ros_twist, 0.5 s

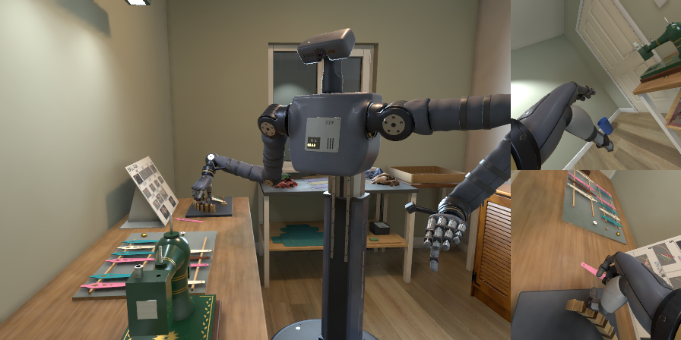R 86 -606 65, -1 0 -100, 98 20 -1, 13, tips 18 27 107, 17 67 108, 7 43 75, -10 41 66, -22 39 59. L 337 379 153, 72 0 -70, -70 0 -72, 96, tips 15 12 123, 21 -106 124, 4 -106 125, -13 -107 122, -28 -104 102. Base. Camera 1126 480 459, -79 -60 -16, -60 80 -1

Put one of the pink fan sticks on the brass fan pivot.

right_twist: {linear: {x: 0.111, y: 0.044, z: -0.067}, angular: {x: 0.00, y: 0.01, z: 0.07}}
right_gripper: {position: 0.013}
right_thumb: {thumb_x: 0.000, thumb_y: 0.000, thumb_z: 0.000}
right_index: {index_x: 0.000, index_y: 0.000, index_z: 0.000}
right_middle: {middle_x: 0.000, middle_y: 0.000, middle_z: 0.000}
right_ring: {ring_x: 0.000, ring_y: 0.000, ring_z: 0.000}
right_little: {little_x: 0.000, little_y: 0.000, little_z: 0.000}
left_twist: {linear: {x: 0.000, y: 0.000, z: 0.000}, angular: {x: 0.00, y: 0.00, z: 0.00}}
left_gripper: {position: 0.096}
left_thumb: {thumb_x: 0.000, thumb_y: 0.000, thumb_z: 0.000}
left_index: {index_x: 0.000, index_y: 0.000, index_z: 0.000}
left_middle: {middle_x: 0.000, middle_y: 0.000, middle_z: 0.000}
left_ring: {ring_x: 0.000, ring_y: 0.000, ring_z: 0.000}
left_little: {little_x: 0.000, little_y: 0.000, little_z: 0.000}
cmd_vel: {linear: {x: 0.000, y: 0.000}, angular: {z: 0.000}}
